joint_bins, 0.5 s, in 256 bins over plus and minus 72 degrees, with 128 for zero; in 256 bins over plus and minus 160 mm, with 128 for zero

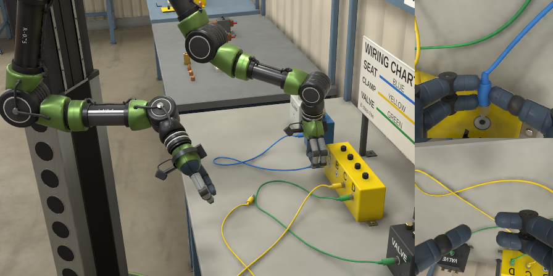R joints -16 -24 114 -54 -62 -80, 437 -217 132, 48 1 -88, -45 86 -23, 24, tips 0 -21 130, 12 19 130, -12 20 130. L joints -4 24 55 -10 -85 -57, 617 146 48, 22 -42 -88, -41 78 -47, 8, tips 0 13 129, 12 -12 130, -12 -12 130. Torso joints 827. Base. Camera 872 -1230 849, -35 82 -45, 93 37 -5

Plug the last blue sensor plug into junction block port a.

128 128 128 128 128 128 48 128 128 128 128 128 128 128 128 128 130 134 119 128 132 127 0 128 127 128 128 128 128 128 128 128 128 128 128 128
